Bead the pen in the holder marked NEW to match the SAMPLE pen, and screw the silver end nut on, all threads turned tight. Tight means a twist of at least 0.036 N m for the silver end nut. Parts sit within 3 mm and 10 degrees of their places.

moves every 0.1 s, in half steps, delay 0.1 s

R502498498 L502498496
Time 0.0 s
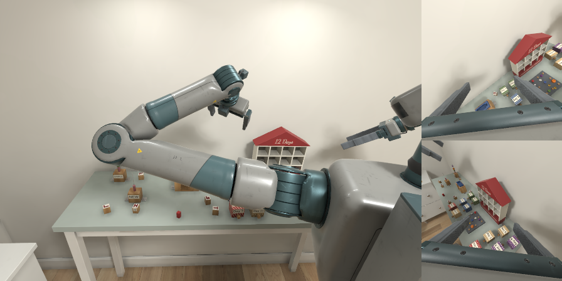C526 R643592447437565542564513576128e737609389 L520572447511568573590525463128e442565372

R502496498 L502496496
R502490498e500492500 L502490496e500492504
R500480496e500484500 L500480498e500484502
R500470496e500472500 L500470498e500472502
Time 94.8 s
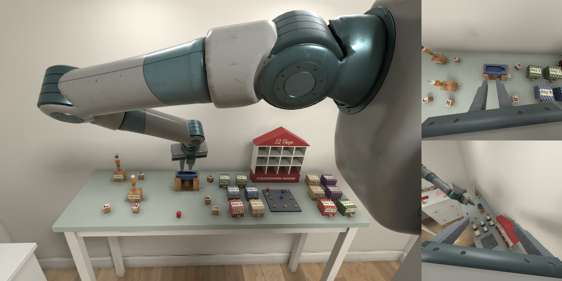C526 R611517438431565532551513585128e713534396 L484625441488584554598500522023e431532360

L644500517500542500500
L644500515500542500500
L646500513500542500500
L646500515500542498500
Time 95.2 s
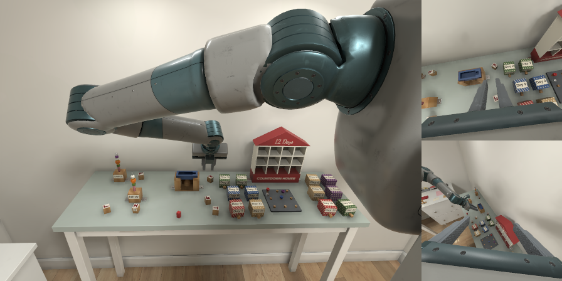C526 R611518439431565532551513585128e713534396 L508625444501584555600500497023e438543368

L644500515500542498500
L642500515502542498500
L644500513502542500500
L644500511500542500500
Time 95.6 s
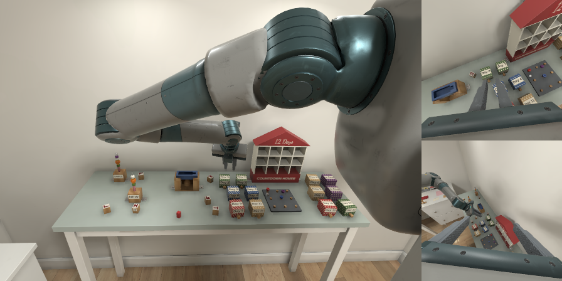C526 R611518438431565532551513585128e713534396 L532626447515583553596500473023e447552378

L644500513500542500500
L642498513500540500500
L642500511500540500500
L642502511500542500500
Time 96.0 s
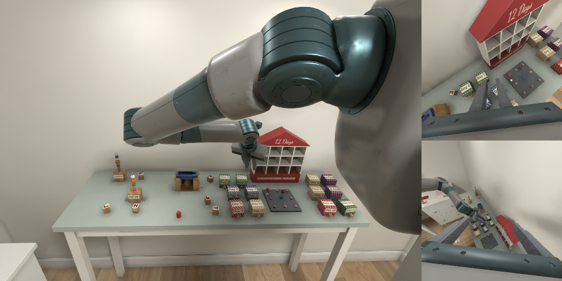C526 R611518438431565532551513585128e713534396 L556626449527583548587500451023e460559390

L642506511500542498500
L636520511502540498500
L628538509502538498500
L608560505500532500500
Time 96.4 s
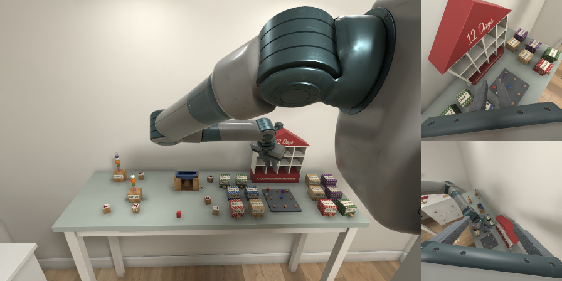C526 R612518438431565532551513585128e713534396 L579629452538583541573500432023e475563401

L584576505500524500500
L556590502500516500500
L534594500500510498500
L516580498e530538486
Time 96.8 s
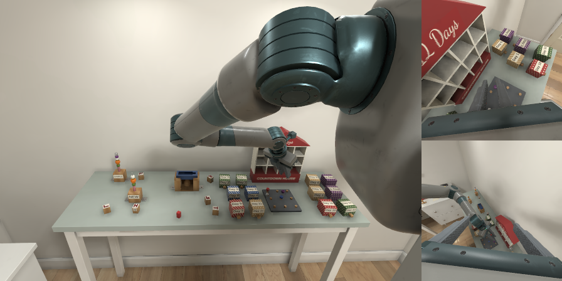C526 R612518438431565532551513585128e713534396 L593642453543583535563500422023e486568404

L504560498
L500538498502502500500
L498524498
hold
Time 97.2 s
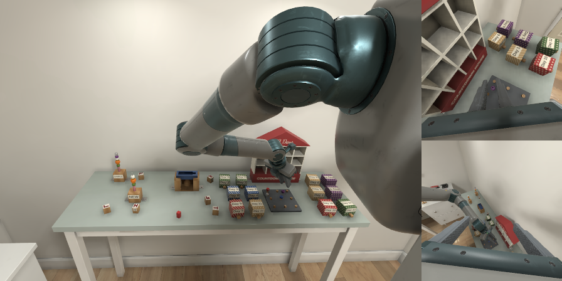C526 R612517438431565532551513585128e713534396 L594652453544583534562500421023e488572402

hold
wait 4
L498500498
hold
hold
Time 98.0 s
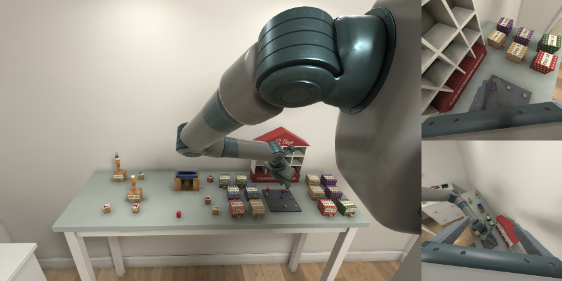C526 R612518438431565532551513585128e713534396 L594653453544583534561500421023e488573402

L498498498
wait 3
L500510498
L500522498
L500532496
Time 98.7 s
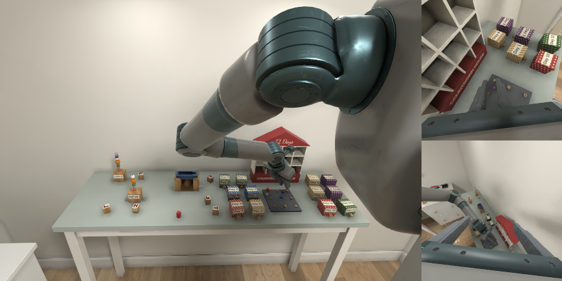C526 R612517438431565532551513585128e713534396 L594654453544583534561500421023e488573401

L498530498
L498526498500498500500
L500520498
L500514498
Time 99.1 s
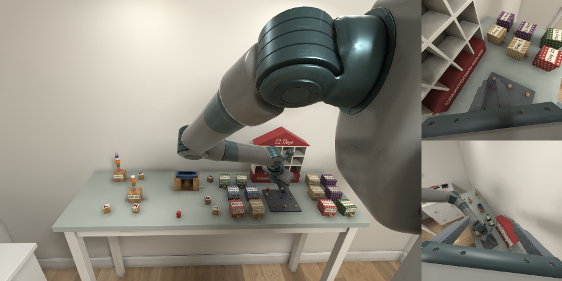C526 R612518438431565532551513585128e713534396 L594659453544583534562500421023e490575400

L500506498500500500500
L500500498
L500498498500500500497
L500498498500500500496
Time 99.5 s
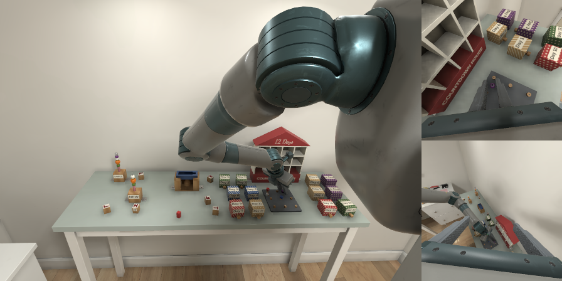C526 R612517438431565532551513585128e713534396 L594661453544583534562500421023e490576400

L500498498500500500497
hold
L500498498500500500497
hold
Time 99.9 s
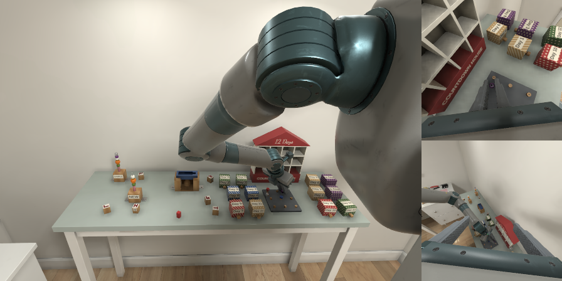C526 R612517438431565532551513585128e713534396 L594661453544583534562500421015e490576400

L500498498500500500497
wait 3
L498470498
L498438498
L498400500
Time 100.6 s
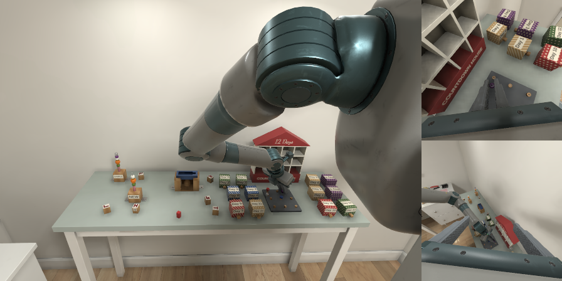C526 R612518438431565532551513585128e713534396 L594657453543583534562500421015e489574401

L498378498e472454524
L486366498500496500500
L468368494500492500500
L438382494500482500500
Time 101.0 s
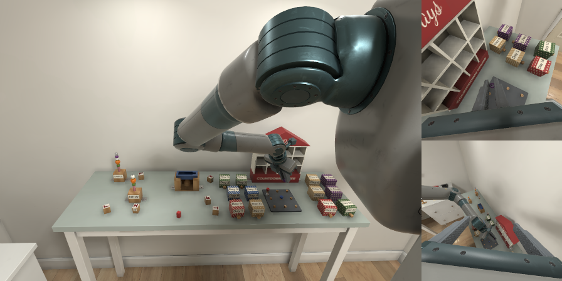C526 R612518438431565532551513585128e713534396 L592636453543583535563500423015e483566404

L410404491500474500500
L384434493500466500500
L368462491500462500500
L358484491500460500500
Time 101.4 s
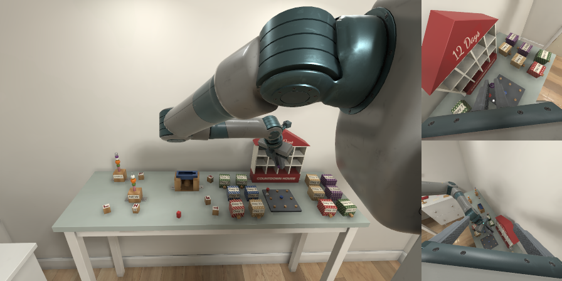C526 R612517438431565532551513585128e713534396 L578624452537583541574500433015e469559399

L356494489500460500500
L354498489500460500500
L356500489500460500500
L356500489500458500500
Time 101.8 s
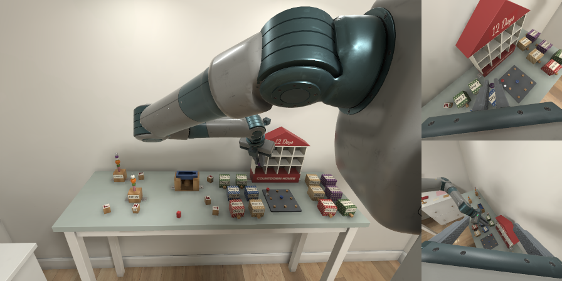C526 R611517438431565532551513585128e713534396 L553623451527583549587500451015e454554387

L356500489500458500500
L354498487500458502500
L354498489500458502500
L356498487500458502500
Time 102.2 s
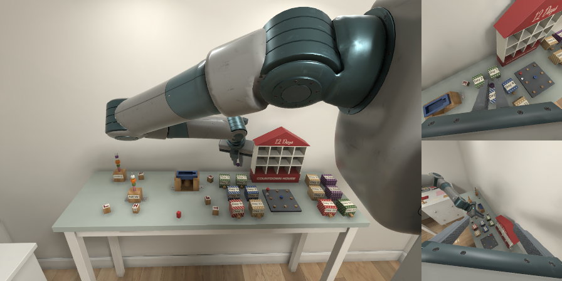C526 R611517438431565532551513585128e713534396 L526623449513583554597500477015e443546376

L356498487500458500500
L356498485500460500500
L354498487500460502500
L354498485500460502500
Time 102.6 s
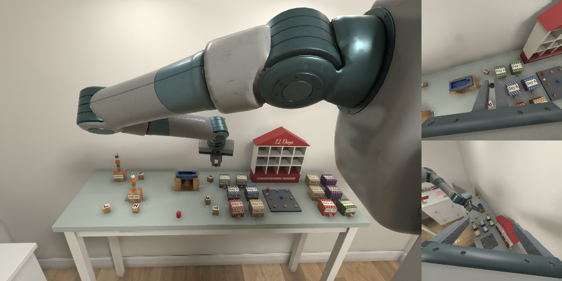C526 R611517438431565532551513585128e713534396 L501623447500583555600499500015e435537366

L354498485500458502500
L356498485500458500500
L356498485502458502500
L356498483502458502500
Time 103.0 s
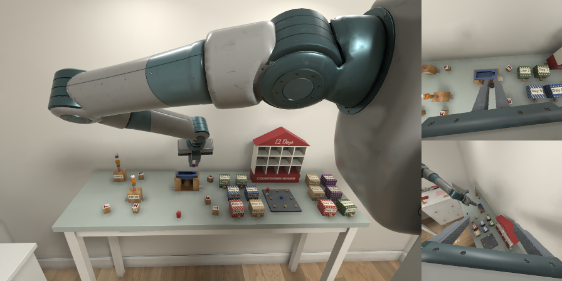C526 R611517438431565532551513585128e713534396 L480623445489583554598500521015e430527358

L356498483500458502500
L356498483500458500500
L356498483500458500500
L356498481500458500500
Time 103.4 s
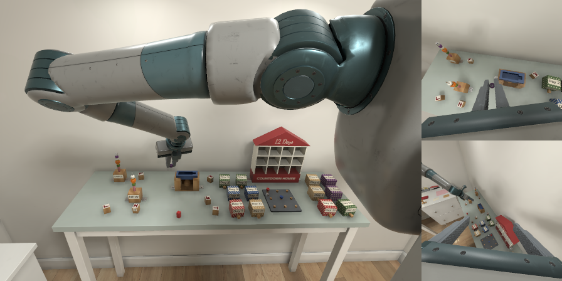C526 R611517438431565532551513585128e713534396 L455623443476583550590500544015e427519353

L358496481500460502500
L366496481500462502500
L378496483500464502500
L404496487500472500500
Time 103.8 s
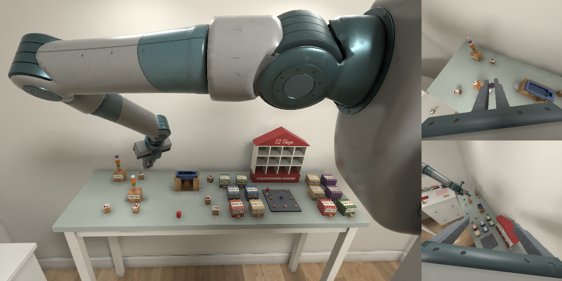C526 R611517438431565532551513585128e713534396 L429624439464583542576500566015e426514351

L432498491500480500500
L462502492
L484506494500494502500
hold
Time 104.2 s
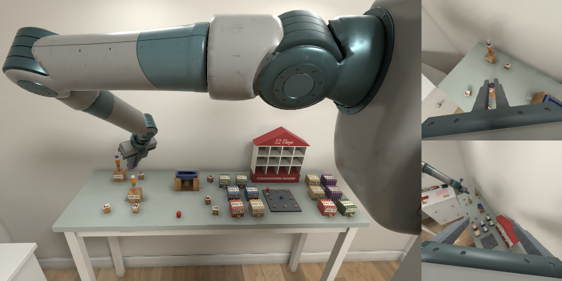C526 R611517438431565532551513585128e713534396 L420624438461583538570500572015e426513350

hold
hold
hold
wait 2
L504496498
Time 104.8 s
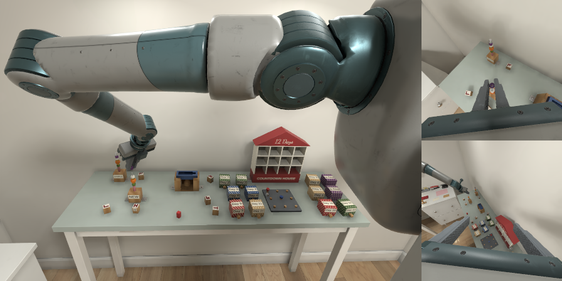C526 R611517438431565532551513585128e713534396 L420625438460583538569500572015e426514351

hold
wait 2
L504498496500500500496
L504498494500500500509
L506500490
